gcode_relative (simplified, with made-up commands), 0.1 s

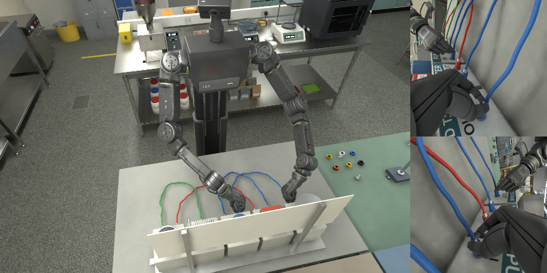R 592 -12 899, 56 0 -83, 0 100 0, 1, tips 15 29 104, 13 47 105, 5 38 52, -9 34 48, -18 34 43. L 593 233 904, 56 11 -82, 1 99 14, 0, tips 15 -31 104, 14 -47 105, 5 -38 53, -8 -35 47, -18 -35 43. Base. Camera 1070 -232 1932, -68 11 -72, 19 98 -3

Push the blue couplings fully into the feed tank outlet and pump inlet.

T1 G91 G1 X-0.7 Y0.2 Z-0.7 A0.0 B0.1 C0.0 S0.4
T1 M100 (index) 0.0 0.9 0.6
T1 M100 (middle) 0.0 0.0 1.2
T2 G91 G1 X-0.6 Y-0.2 Z-0.9 A0.0 B0.1 C0.0 S0.5
